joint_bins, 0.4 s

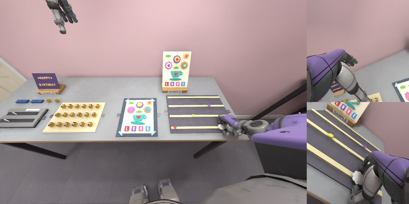R joints 36 90 -88 103 -24 -20 122, 267 -474 7, 0 0 -100, 98 -18 0, 30, tips 16 16 107, 16 78 108, 6 43 74, -10 40 66. L joints 99 34 -49 85 58 -103 36, 552 182 492, 0 0 -100, -100 0 0, 96, tips 15 12 123, 21 -106 124, 4 -106 125, -13 -107 122. Torso joints 533. Base. Head -11 52. Camera 86 -15 596, 61 -12 -78, -20 -98 0

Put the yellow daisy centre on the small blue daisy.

128 128 128 128 128 128 128 32 129 139 128 129 118 128 128 128 128 128 128 128 128 128 128 128 128 128 128 255 128 128 128 128 128 128 128 128 128 128 128 128 128 128 128 128 128 128
